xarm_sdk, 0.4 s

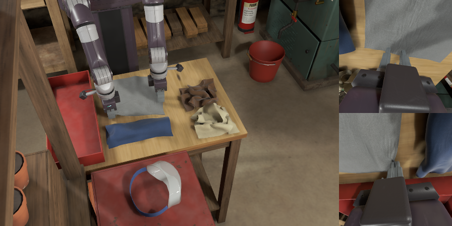R 568 -90 814, -4 0 -100, 100 6 -4, 2. L 526 127 823, 0 0 -100, -100 9 0, 28. Base. Camera 1572 -67 1874, -66 15 -74, 24 97 -3
right.set_servo_cartesian([567.6, -90.3, 813.5, -177.7, -0.4, 93.4])
right.set_gripper_position(17)
left.set_servo_cartesian([526.4, 126.9, 822.5, -179.9, -0.2, -95.1])
left.set_gripper_position(254)
base.move(0.0, 0.0, 0.0)

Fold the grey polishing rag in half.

right.set_servo_cartesian([567.1, -90.3, 812.5, -177.6, -0.4, 93.4])
right.set_gripper_position(26)
left.set_servo_cartesian([562.4, 119.8, 832.3, -180.0, -0.2, -97.4])
